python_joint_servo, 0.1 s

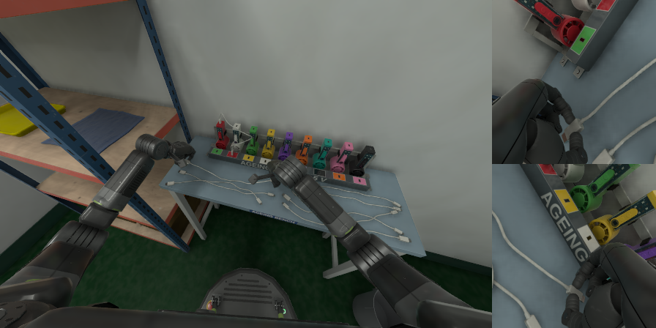R joints 33 19 -43 108 10 -88 32, 482 -85 26, 3 -11 -99, 98 22 0, 0, tips 18 36 106, 18 58 108, 7 44 66, -10 40 58, -21 40 53. L joints 34 38 -25 91 40 -67 -10, 563 297 26, 10 17 -98, -89 46 -1, 3, tips 18 -33 107, 18 -59 108, 7 -43 66, -10 -40 59, -21 -39 54. Torso joints 292. Base. Camera 92 6 580, 65 4 -76, 5 -100 0
right.servo_j([0.574, 0.329, -0.755, 1.883, 0.175, -1.535, 0.554])
right.gripper.move(0.000)
right.move_thumb(0.018, 0.036, 0.106)
right.move_index(0.018, 0.058, 0.108)
right.move_middle(0.007, 0.044, 0.066)
right.move_ring(-0.010, 0.040, 0.058)
right.move_little(-0.021, 0.040, 0.053)
left.servo_j([0.591, 0.657, -0.444, 1.587, 0.699, -1.161, -0.166])
left.gripper.move(0.003)
left.move_thumb(0.018, -0.033, 0.107)
left.move_index(0.018, -0.059, 0.108)
left.move_middle(0.007, -0.043, 0.066)
left.move_ring(-0.010, -0.040, 0.059)
left.move_little(-0.021, -0.039, 0.054)
torso.move(0.292)
base.move(0.000, 0.000, 0.000)

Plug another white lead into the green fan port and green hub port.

right.servo_j([0.578, 0.412, -0.736, 1.930, 0.282, -1.488, 0.434])
right.move_thumb(0.020, 0.052, 0.096)
right.move_index(0.022, 0.042, 0.097)
right.move_middle(0.007, 0.044, 0.064)
right.move_ring(-0.010, 0.041, 0.058)
right.move_little(-0.021, 0.041, 0.052)
left.servo_j([0.542, 0.680, -0.441, 1.711, 0.712, -1.205, -0.129])
left.gripper.move(0.000)
left.move_thumb(0.019, -0.041, 0.102)
left.move_index(0.019, -0.052, 0.104)
left.move_middle(0.007, -0.043, 0.064)
left.move_ring(-0.010, -0.040, 0.057)
left.move_little(-0.021, -0.040, 0.052)
